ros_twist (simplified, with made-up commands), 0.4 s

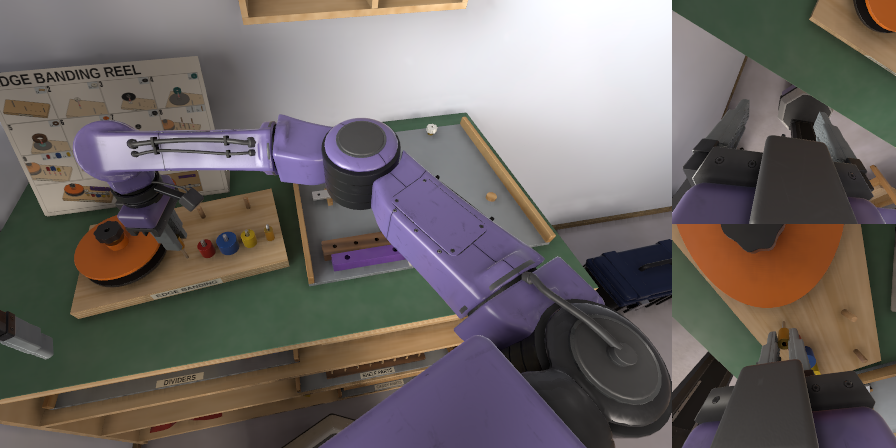R 567 40 892, 0 0 -100, 83 -56 0, 17. L 428 276 950, 0 0 -100, 0 -100 0, 94. Base. Head -31 52. Camera 114 -39 1383, 52 -32 -79, -52 -85 0

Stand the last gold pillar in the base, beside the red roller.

right_twist: {linear: {x: -0.001, y: 0.000, z: -0.025}, angular: {x: 0.00, y: 0.00, z: 0.00}}
right_gripper: {position: 0.000}
left_twist: {linear: {x: 0.000, y: 0.000, z: 0.000}, angular: {x: 0.00, y: 0.00, z: 0.00}}
left_gripper: {position: 0.094}
cmd_vel: {linear: {x: 0.000, y: 0.000}, angular: {z: 0.000}}
head: {pan: 0.00, tilt: 0.00}
